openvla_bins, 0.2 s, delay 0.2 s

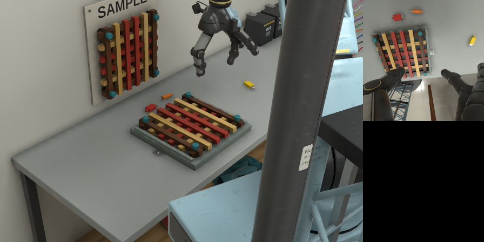R 100 -166 1397, -1 83 56, 78 -34 52, 89, tips 0 -58 176, 30 124 157, 0 55 178, -30 124 157. Camera 1676, 2 -83 -56

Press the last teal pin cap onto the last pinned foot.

137 125 133 128 128 128 151 128 128 128 128 128 128 128 128 128 128 128 128
